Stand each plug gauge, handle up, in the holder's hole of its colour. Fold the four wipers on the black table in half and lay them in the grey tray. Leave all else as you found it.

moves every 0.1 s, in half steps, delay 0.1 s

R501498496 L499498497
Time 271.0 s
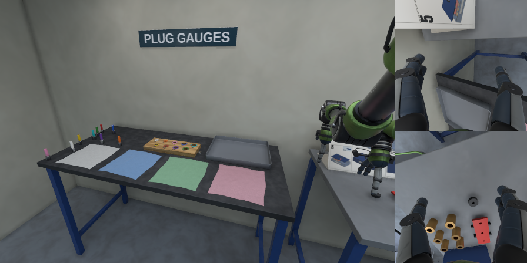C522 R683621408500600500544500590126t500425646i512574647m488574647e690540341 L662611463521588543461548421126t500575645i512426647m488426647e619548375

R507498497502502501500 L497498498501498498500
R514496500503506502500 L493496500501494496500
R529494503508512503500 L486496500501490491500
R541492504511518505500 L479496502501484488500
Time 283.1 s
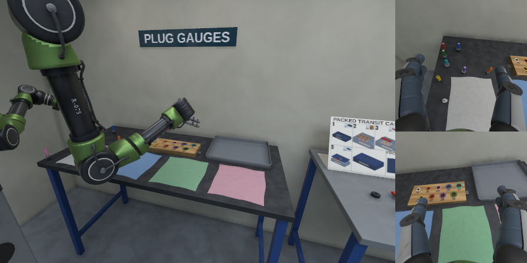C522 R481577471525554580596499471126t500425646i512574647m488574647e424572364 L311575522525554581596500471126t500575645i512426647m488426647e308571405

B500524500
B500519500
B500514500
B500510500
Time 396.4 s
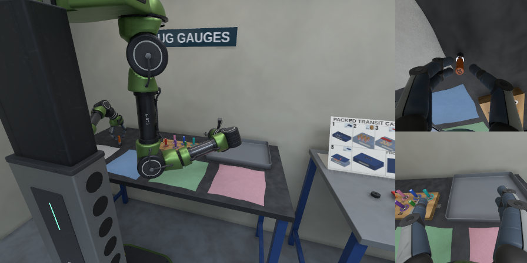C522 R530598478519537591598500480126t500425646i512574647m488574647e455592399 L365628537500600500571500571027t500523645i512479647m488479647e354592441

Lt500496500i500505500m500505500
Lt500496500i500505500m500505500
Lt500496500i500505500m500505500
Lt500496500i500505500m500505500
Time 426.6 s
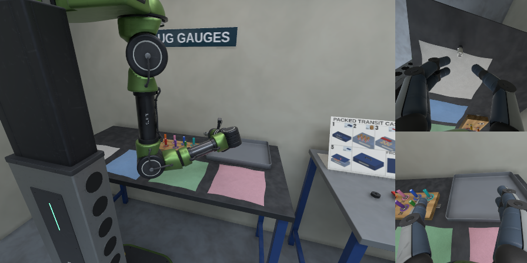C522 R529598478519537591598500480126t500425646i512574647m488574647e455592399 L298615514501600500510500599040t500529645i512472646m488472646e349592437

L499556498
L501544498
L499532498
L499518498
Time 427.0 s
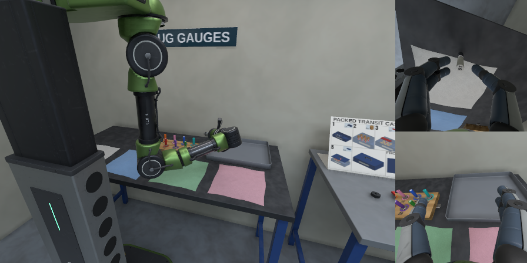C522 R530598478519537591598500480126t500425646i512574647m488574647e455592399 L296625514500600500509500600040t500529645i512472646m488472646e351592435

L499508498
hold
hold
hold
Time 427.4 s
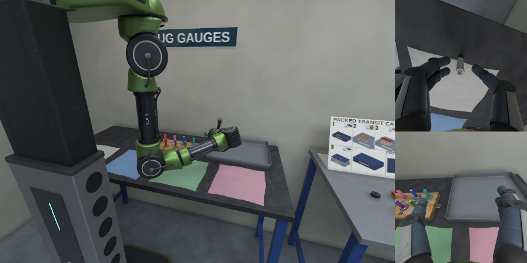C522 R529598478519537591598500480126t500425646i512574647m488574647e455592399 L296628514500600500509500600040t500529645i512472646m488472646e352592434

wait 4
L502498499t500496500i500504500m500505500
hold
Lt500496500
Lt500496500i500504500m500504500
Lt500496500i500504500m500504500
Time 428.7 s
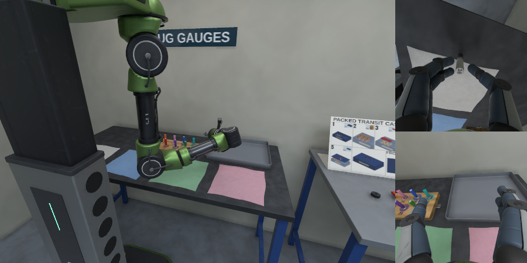C522 R529598478519537591598500480126t500425646i512574647m488574647e455592399 L297628514500600500509500600024t500521645i512479646m488480646e352592434

Lt500496500i500504500m500504500
Lt500496500i500504500m500504500
Lt500496500m500504500
Lt500496500i500504500m500504500
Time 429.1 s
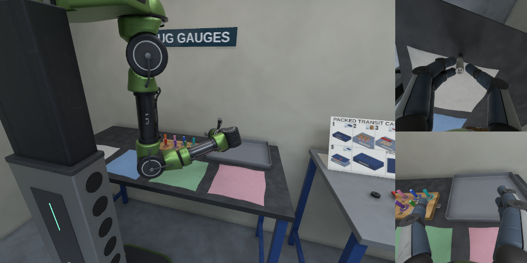C522 R529598478519537591598500480126t500425646i512574647m488574647e455592399 L297628514500600500509500600015t500516645i512484646m488485646e352592434

Lt500496500i500504500m500504500
Lt500496500m500505500
Lt500501500i500504500m500500501
Lt500499500i500499500m500501500
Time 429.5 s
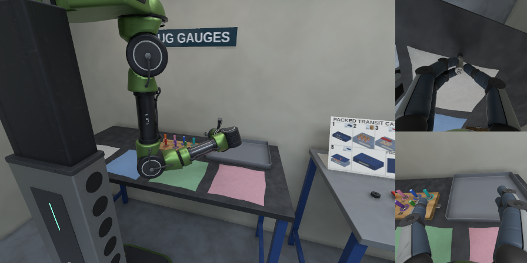C522 R529598478519537591598500480126t500425646i512574647m488574647e455592399 L297628514500600500509500600007t500512645i512488646m488488647e352592434

L499500498t500495498i500503499m500504498
Lt500489495i500506497m500508496
Lt500490496
Li500507497
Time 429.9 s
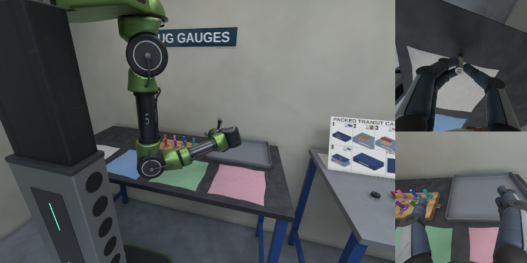C522 R529598478519537591598500480126t500425646i512574647m488574647e455592399 L297628514500600500509500600005t500511645i512488646m488490646e352592434

hold
hold
Lm500506498
hold
hold
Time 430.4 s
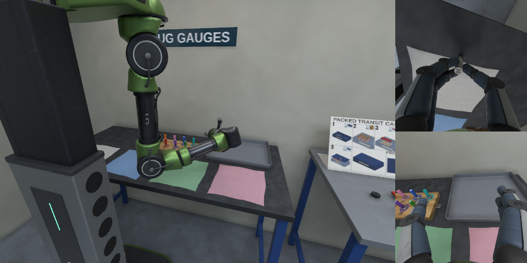C522 R529598478519537591598500480126t500425646i512574647m488574647e455592399 L297628514500600500509500600004t500510644i512489646m488490646e352592434

hold
hold
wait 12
L499488498
L499476498
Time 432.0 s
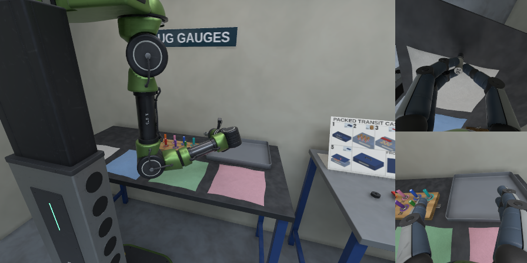C522 R529598478519537591598500480126t500425646i512574647m488574647e455592399 L297628514500600500509500600004t500510644i512489646m488490646e352592434

L499458498
L499444498
L499428498i500508497m500507497
L502414499t500491496i500509497m500508497
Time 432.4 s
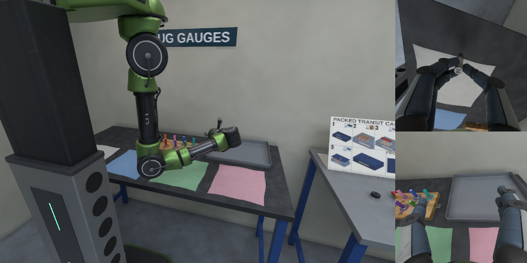C522 R529598478519537591598500480126t500425646i512574647m488574647e455592399 L297620514500600500509500600004t500510644i512489646m488490646e351592436

L518404503500504500500t500490495i500510496m500509496
L538406508500512500500t500489495m500510496
L569432515500522500500i500510496m500509496
L596464522499530498500
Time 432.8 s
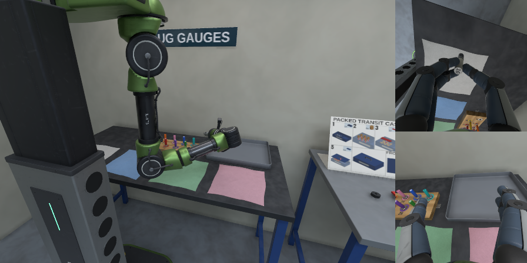C522 R529598478519537591598500480126t500425646i512574647m488574647e455592399 L301605515500600501513500599003t500510644i512489646m488491646e347592440

L614488527498534499500
L620496528499536498500
L622498527500536500500
L620498528501536498500
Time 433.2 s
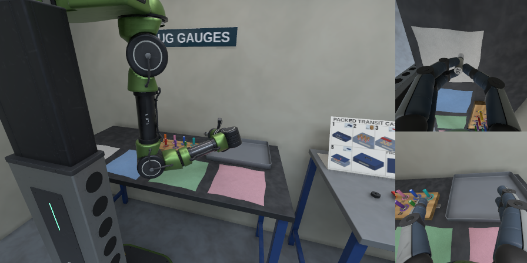C522 R530598478519537591598500480126t500425646i512574647m488574647e455592399 L321602520499600500533500594003t500510644i512489646m488491646e349592440

L620500528499536498500
L619500528499536498500
L619500528501536498500
L619498528501536498500
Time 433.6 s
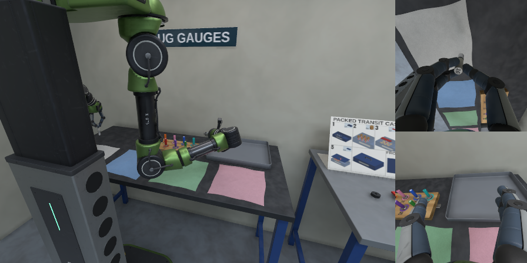C522 R529598478519537591598500480126t500425646i512574647m488574647e455592399 L342602525499600499553501585003t500510644i512489646m488491646e352592440

L619498528501534498500
L620498528500534500500
L621500529500532500500
L619500530501532498500
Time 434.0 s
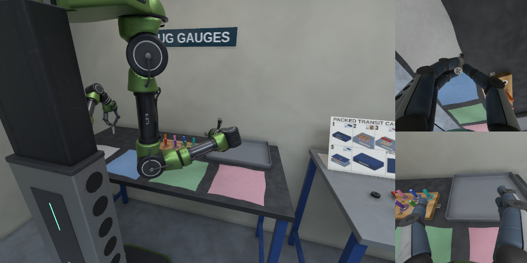C522 R530598478519537591598500480126t500425646i512574647m488574647e455592399 L364602531499600500570501571003t500510644i512489646m488491646e354592444

L619498530501530498500
L619498528501528498500
L619498528499528498500
L619498528500528500500t500490496i500511495m500508497
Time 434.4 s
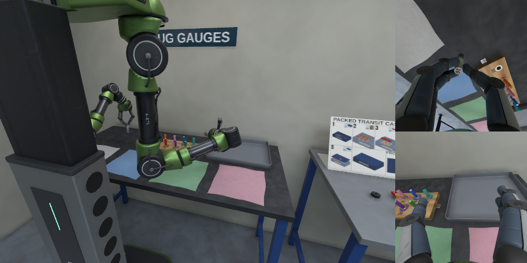C522 R530598478519537591598500480126t500425646i512574647m488574647e455592399 L385602536499600500582501557003t500510644i512489646m488491646e357590452

L619498528498526501500
L620498528498522501500
L619496530499520502500
L617498529499520502500
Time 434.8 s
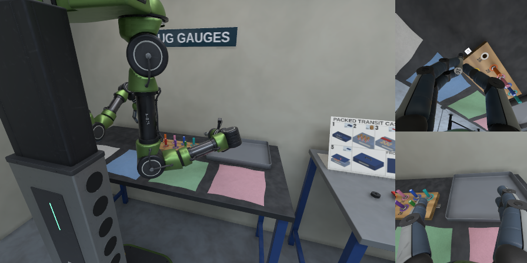C522 R530598478519537591598500480126t500425646i512574647m488574647e455592399 L407602542498600498590502544002t500509644i512489646m488492646e365587462

L605510526499518502500
L589526520498516501500
L560544512498512501500
L531558506
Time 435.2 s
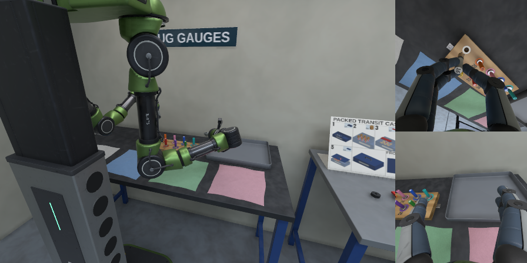C522 R530598478519537591598500480126t500425646i512574647m488574647e455592399 L425605547496600497594505533002t500509644i512489646m488492646e374582471

L509560502
L500554500
L498540499t500492497i500509496m500505498
L497530497t500494498i500508497m500503499
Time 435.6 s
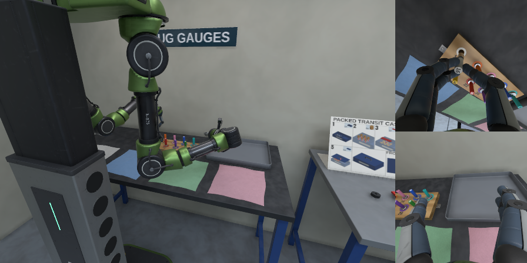C522 R530598478519537591598500480126t500425646i512574647m488574647e455592399 L428615547496600497595505532002t500510644i512489646m488492646e375582470

L498516499
hold
hold
hold
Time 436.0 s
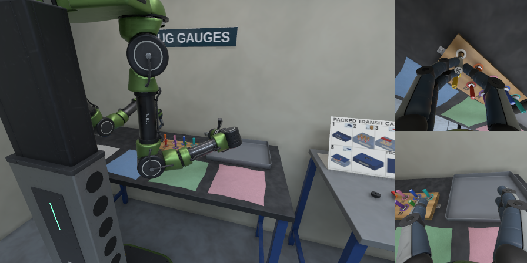C522 R530598478519537591598500480126t500425646i512574647m488574647e455592399 L428618547496600497595505532002t500510645i512489646m488492646e374582469

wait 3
L498498499
hold
hold
L499500496502500499500
L499504496502500501500
L499506496
L499506496
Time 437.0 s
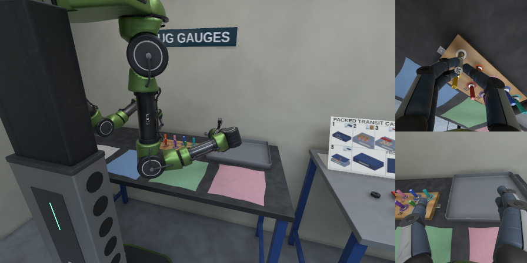C522 R530598478519537591598500480126t500425646i512574647m488574647e455592399 L428619547495600498595505532002t500510645i512489646m488492646e374583468

L499506496502500499500
L499506498
L499506498
L498508499
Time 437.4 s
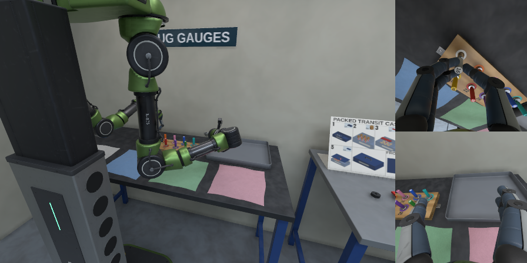C522 R530598478519537591598500480126t500425646i512574647m488574647e455592399 L428620547495600499595505532002t500510645i512489646m488492646e374583468

L498512499
L498516499
L499518498t500492497i500509496m500504498
L499518498t500491496i500510496m500505498
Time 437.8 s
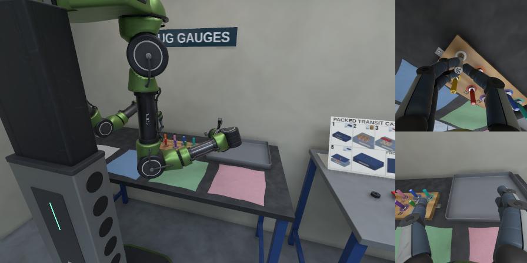C522 R530598478519537591598500480126t500425646i512574647m488574647e455592399 L428623547495600499595505532002t500510645i512489646m488492646e374583467

L499516498t500489495i500512495m500506497
L498512499
L498508499
Lt500490496
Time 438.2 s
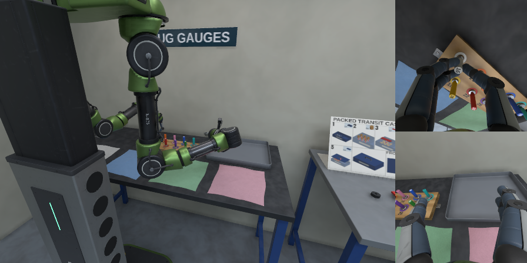C522 R530598478519537591598500480126t500425646i512574647m488574647e455592399 L428626547495600499595505532002t500509644i512489646m488492646e373584467

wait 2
R494498500t500508500i500492500m500492500 Lt500495498i500506498m500503499
R490500501498500501500t500512500i500488500m500488500 Lt500500499i500500501m500500501
R482500503496500501500t500511500i500489500m500489500 Lt500502500i500498500m500498500
R476500503492500502500t500510499i500490499m500490499 Lt500503500i500497500m500497500
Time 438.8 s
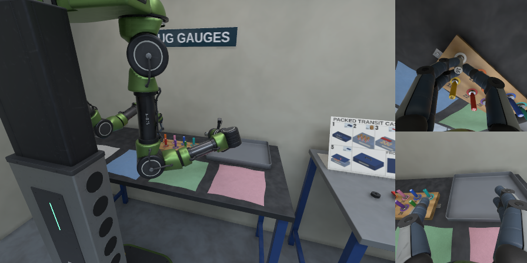C522 R529598478519537591598500480118t500432646i512567647m488567647e455592399 L428626547495600499595505532003t500510645i512489646m488492646e373584467

R470500505490500503500t500511500i500489500m500489500 Lt500503500i500496499m500496499
R466500506488502503500t500511500i500489500m500489500 Lt500509500i500492499m500489500
R459500508487502504500t500512500i500488500m500488500 L498488499t500517501i500482500m500481501
R452500508485502504500t500511500i500489500m500489500 L499474498t500517501m500480501
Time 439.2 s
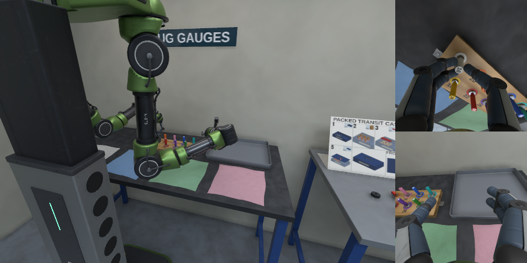C522 R525598479519542589598501479092t500445646i512554647m488554647e452592398 L428626547495600499595505532011t500514645i512484646m488488645e373584467

R446502509482502503500t500511500i500489500m500489500 L499454498i500489501m500486501
R441504511480502504500t500511500i500488500m500488500 L496440493t500506500
R435502513479502506500t500512500i500488500m500488500 L486434475500506500500m500498500
R429502514477502507500t500502500i500498500m500498500 L476438453500510500500
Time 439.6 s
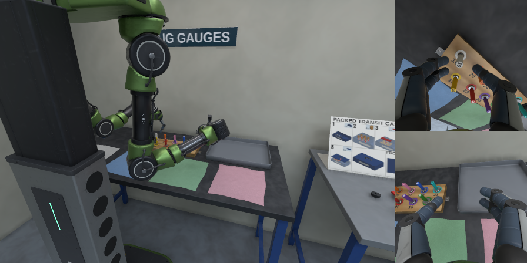C522 R516599481519552583597501478066t500458646i512541647m488541647e447591394 L428620547496600499595505532044t500531645i512469646m488469647e374583467

R423502516475502507500t500511498i500492499m500492499 L465458429500516500500
R415504516473504508500t500502500i500499500m500499500 L457476415500518500500
R409504518471504508500t500511498i500491499m500491499 L452492408498520499500
R406506519469504509500t500500501i500498500m500498500 L452498408498522499500
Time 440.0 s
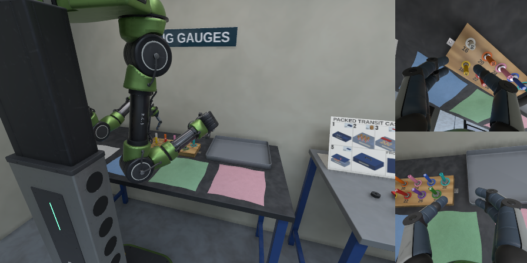C522 R502600484518565574597501476049t500467645i512533646m488533646e445590388 L423611536496600500597504524046t500532645i512469647m488469646e370586461

R404506522469502509500t500507499i500495499m500495499 L454500407498522501500
R402508522469502509500t500497501i500501501m500501501 L454500407498522501500
R402508522471504508500i500501500m500501500 L454500405500522500500
R402510520473504508500 L454500405499522498500
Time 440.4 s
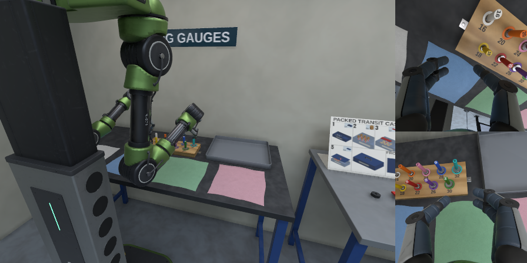C522 R485602488516579559596501473041t500471645i512529646m488529646e449590384 L414611520496600500599504511046t500532645i512469647m488469646e363591448

R404512520475502507500i500501500m500501500 L458504404498520499500
R404514520478502509500 L461510403498520501500
R404514522478502509500 L467518401498520501500
R402514522478502509500 L472524402500522500500
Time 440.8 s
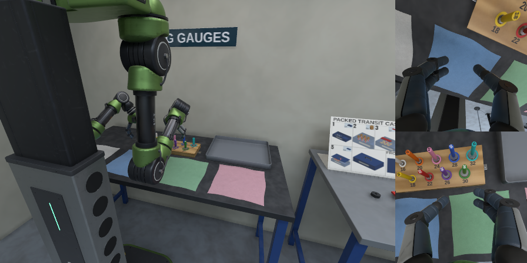C522 R468605491513588545596500471046t500468646i512531646m488531646e456591386 L407612503497600500600503498046t500532645i512469647m488469646e355593434

R402514522475502507500 L476528403499522498500
R402516522475502507500 L476528403499520498500
R404514522477504507500 L475528401498520499500
R404514522478504509500 L475528401498520501500
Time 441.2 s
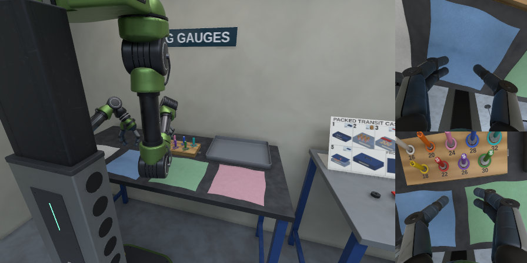C522 R451608496510595531595500469046t500468646i512531647m488531647e460592395 L402617486497600501599503484046t500532645i512469647m488469646e347591418

R404514522478502509500 L475530401500522500500
R404518522478502509500 L476532403500520500500
R409526522477502507500 L480538416499518498500
R413536523479502506500 L482546432499514498500
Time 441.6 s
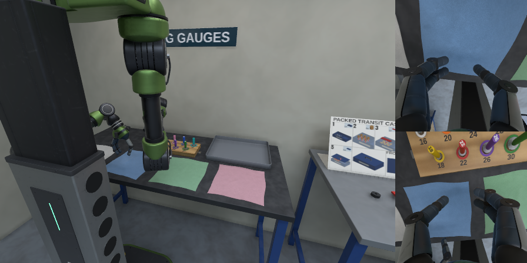C522 R434611499507598517594499467046t500468646i512531647m488531647e459592407 L398622468497600501596503472046t500532645i512469647m488469646e335586403

R424552524481502506500 L489554455
R436564525485502506500 L495558474498504501500
R450570523489502505500 L499554490
R463570517491502505500 L501546496
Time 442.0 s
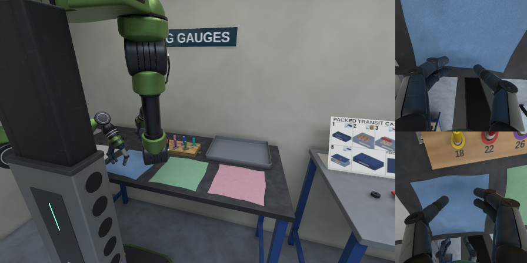C522 R419620504504600504594498466046t500468646i512531647m488531647e456591417 L395631459498600501594502466046t500532645i512469647m488469646e327582397

R476566509 L499536498
R485560504 L499526498
R492552502
R498544499500500500500 L501506498
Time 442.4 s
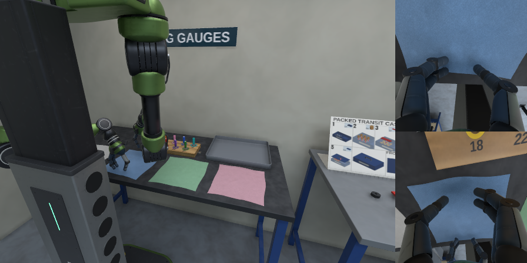C522 R414632506502600499594498465046t500468646i512531647m488531647e454590419 L395639459498600500594502465046t500532645i512469647m488469646e327582397

R499532498
R501524498
hold
L499498498
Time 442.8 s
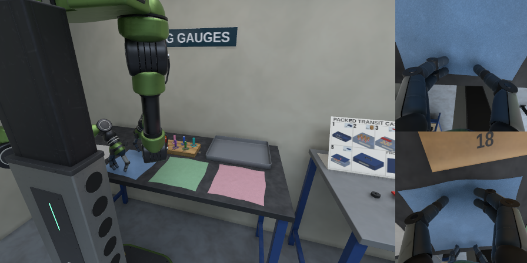C522 R413639506502600499594498465046t500468646i512531647m488531647e455591419 L395639459498600500594502465046t500532645i512469647m488469646e327582397

hold
hold
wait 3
R499500498 L503500497
hold
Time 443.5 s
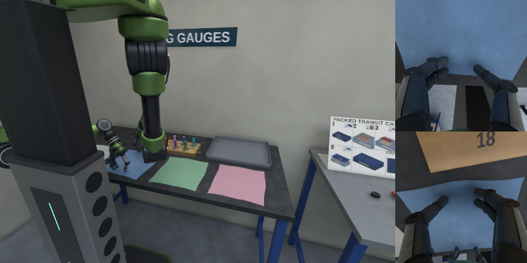C522 R413639506502600499594498465046t500468646i512531647m488531647e455591419 L395639459498600500594502465046t500532645i512469647m488469646e327582397

hold
hold
R501504498 L500506500
R501508498 L500510500
R501512498 L501512498
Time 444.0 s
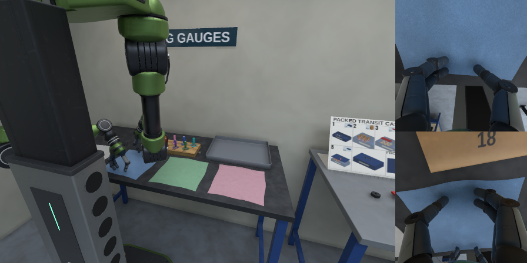C522 R413640506502600499594498465046t500468646i512531647m488531647e455591419 L396640459498600500594502465046t500532645i512469647m488469646e327582397

R499510498 L501510498
hold
L499506498
Lt500502501
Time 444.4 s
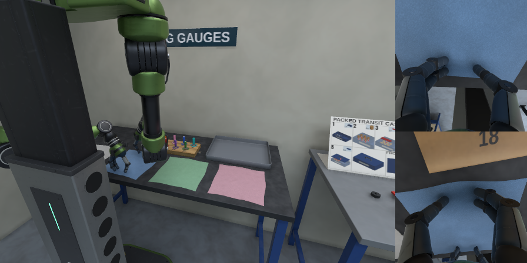C522 R413641506502600499594498465046t500468645i512531647m488531647e455591419 L396641459498600500594502466045t500531645i512469647m488469646e327582397

hold
Lt500503501
Rt500504500i500496500m500496500 Lt500497501i500504500m500504500
Ri500495500m500495500 Lt500496500i500505500m500505500
Rt500505500
Ri500495500m500495500 Lt500498500i500505500m500505500
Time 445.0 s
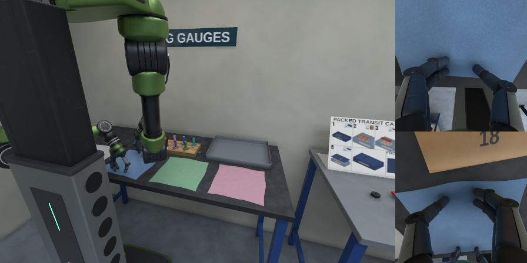C522 R413641507502600500594498465042t500469645i512529647m488529647e455591419 L396641459499600500594501466042t500530645i512471647m488471646e327582397

Rt500499500i500495500m500495500 Lt500500501i500505500m500505500
Rt500499500i500495500m500495500 Li500505500
Ri500495500m500495500 Li500505500m500505500
Ri500495500m500495500 Li500505500m500505500
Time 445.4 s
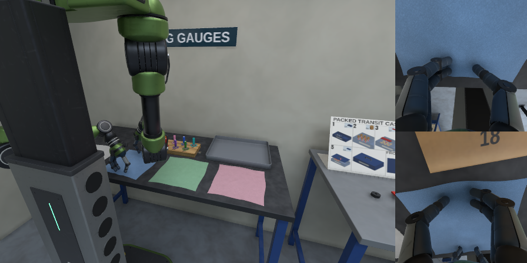C522 R413641507502600500594498465037t500469645i512523647m488523647e455591419 L396641459499600500594501466037t500530646i512476647m488476647e327582397

Ri500495500m500495500 Li500505500m500505500
Ri500495500m500495500 Li500505500m500505500
Ri500495500m500495500 Li500505500m500505500
Ri500495500m500495500 Li500505500m500505500
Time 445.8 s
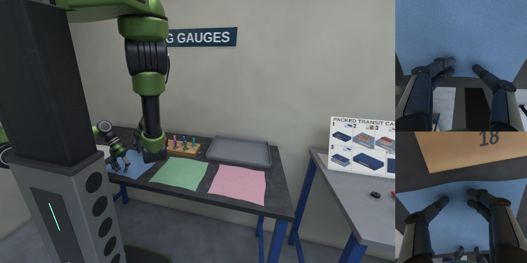C522 R413641506502600500594498465032t500469645i512518647m488518647e455591419 L396641459499600500594501466031t500530646i512482647m488481647e327582397

Ri500495500m500495500 Li500505500m500505500
Ri500495500m500495500 Li500505500m500505500
Ri500495500m500495500 Li500505500m500505500
Ri500495500m500495500 Li500505500m500505500
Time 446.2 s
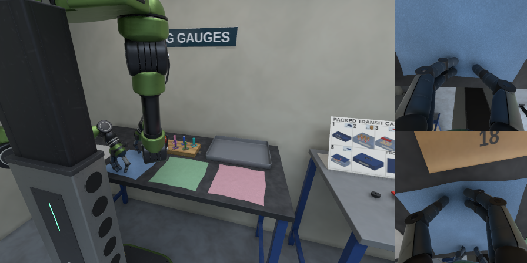C522 R413641506502600500594498465026t500469645i512512647m488512647e455591419 L396641459499600500594501466026t500530646i512487647m488486647e327582397

Ri500495500m500495500 Li500505500m500505500
Ri500494500m500495500 Li500505500m500506500
Ri500494499m500495500 Li500505500m500507500
Ri500498499m500495500 Lt500499499i500506500m500502499
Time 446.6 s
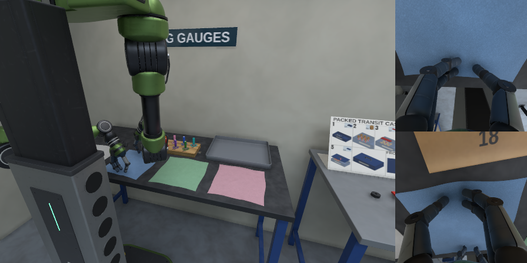C522 R413641506502600500594498465023t500468645i512509647m488507647e455591419 L396641459499600500594501466023t500530646i512493647m488489648e327582397

Rm500494500 Li500506500
Rt500510498i500491496m500494497 Lt500493498i500503498m500507497
Rt500519494i500485493m500488493 Lt500483496i500509495m500514495
Rt500526491i500480491m500483490 Lt500475492i500515491m500520491
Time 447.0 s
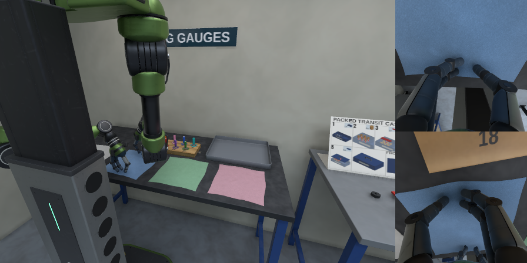C522 R413641506502600499594498465018t500470645i512507646m488502647e455591419 L396641459498600500594502466019t500530645i512497647m488490647e327582397

Rt500521492i500484493m500486492 Lt500476491i500514491m500518491
Ri500489496m500490496 Lt500483493i500512494m500513494
Rt500495505i500507505m500507505
Ri500507505m500508505
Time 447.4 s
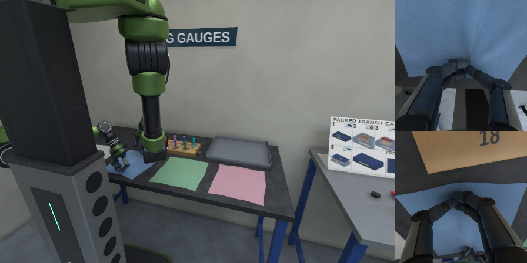C522 R413642506502600499594498465000t500487640i512493641m488492641e455591419 L396642459498600500594502466000t500515641i512505642m488504642e327582397

Ri500511504m500511504 Li500511494m500511495
Rt500500502i500504502m500504502 Lt500485494i500512494
Rt500501501
R499500498t500502501i500499501
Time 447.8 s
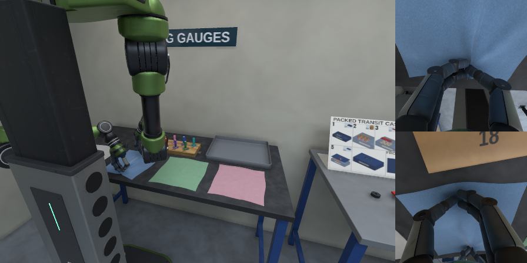C522 R413641506502600499594498465000t500484644i512501646m488500646e455591419 L396642459498600500594502466000t500516642i512506643m488505643e327582397

Rt500503501 Lm500511494
Lt500484493
Rt500504500
Rt500505500
R503502497t500501500i500512500m500512500 Lt500485494i500509495m500509495
R503500497t500490500i500516500m500517500 Lt500499500i500491502m500491502
R505500496500500500500t500479499i500522500m500522500 Lt500520503i500468505m500466505
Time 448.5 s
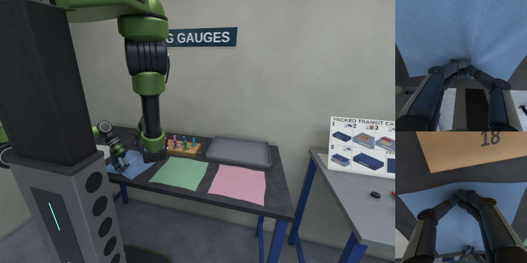C522 R413641507502600499594498465000t500488646i512501647m488501646e455591419 L396642459498600500594502466000t500516642i512506643m488505643e327582397

R504498499t500468498i500524500m500524500 Lt500532503i500453504m500453504
R502496499t500460496i500527501m500526501 Lt500536503i500456503m500455503
R502494499t500467496i500527500m500527500 Lt500532500i500462500m500461500
Rt500489500i500520500m500520500 Lt500525498i500465495m500465495
